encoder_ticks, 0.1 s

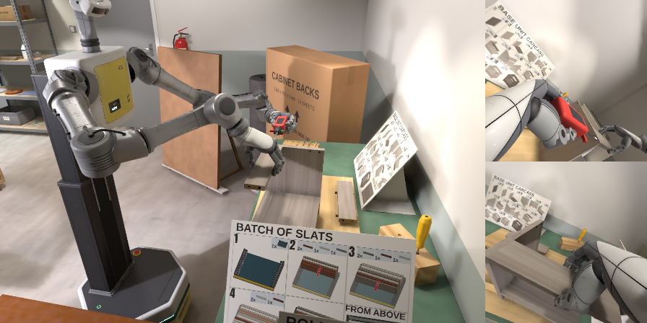R joints 56 58 -49 101 54 -68 62, 749 -260 1013, 1 21 -98, 100 -7 -1, 53, tips 13 17 134, 25 86 135, 7 86 135, -11 86 131. L joints 38 35 -22 80 117 -36 24, 760 108 1009, -7 -100 2, -100 8 0, 35, tips 14 -25 134, 25 -76 136, 7 -77 135, -11 -66 130. Torso joints 857. Base. Camera 896 -1190 1509, -20 87 -45, 98 21 -3
2686,2703,1491,3200,2659,1278,2752,53,13,17,134,25,86,135,7,86,135,-11,86,131,2477,2443,1798,2964,3380,1643,2317,35,14,-25,134,25,-76,136,7,-77,135,-11,-66,130,857,0,0,2048

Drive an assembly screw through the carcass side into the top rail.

2686,2703,1490,3200,2660,1278,2751,38,16,71,112,23,53,126,6,66,130,-11,78,130,2477,2442,1797,2965,3379,1645,2319,20,15,-75,111,22,-46,125,6,-57,127,-11,-65,130,857,0,0,2048
